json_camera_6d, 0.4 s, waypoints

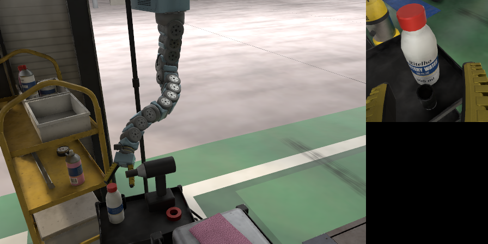R -264 256 1237, -13 85 -51, -99 -11 7, 81. Base. Camera 1590, -2 -90 -44
{"arm": {"position": [-0.264, 0.256, 1.237], "rotation": [-0.006, -0.513, -0.859, -0.991, -0.110, 0.072], "gripper": 0.081}, "base": [0.000, 0.000, 0.000]}

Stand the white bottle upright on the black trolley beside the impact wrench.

{"arm": {"position": [-0.263, 0.205, 1.266], "rotation": [-0.004, -0.512, -0.859, -0.991, -0.113, 0.072], "gripper": 0.081}, "base": [0.000, 0.000, 0.000]}
